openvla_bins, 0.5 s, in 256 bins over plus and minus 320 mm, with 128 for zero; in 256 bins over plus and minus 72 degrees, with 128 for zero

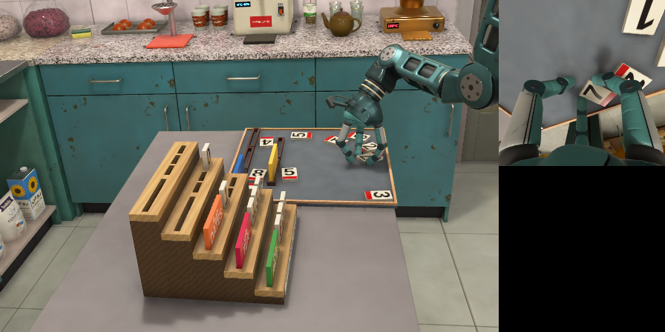R 270 -24 1360, -2 90 43, 93 -14 34, 35, tips 0 -22 151, 24 14 152, -25 14 152. Base. Camera 644, -6 -89 -46

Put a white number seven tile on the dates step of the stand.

127 122 125 128 128 128 35 128 128 128 128 128 128 128 128 128 128 128 128
